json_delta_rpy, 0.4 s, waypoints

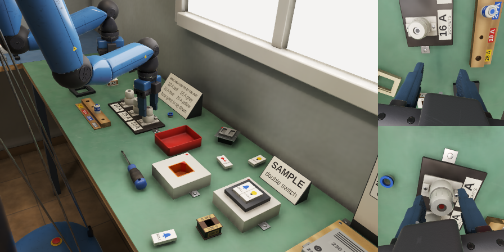R 456 -22 60, 0 0 -100, -91 -42 0, 53. L 410 194 144, 0 0 -100, -98 22 0, 53. Base. Camera -29 -1013 635, 48 72 -50, 84 -54 4

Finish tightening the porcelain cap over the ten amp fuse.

{"right": {"position": {"x": -6.7, "y": -11.3, "z": 66.7}, "rotation": {"roll": 0.1, "pitch": -0.1, "yaw": 24.3}}, "base": {"forward": 0.0, "left": -0.1, "turn_left": 0.0}}
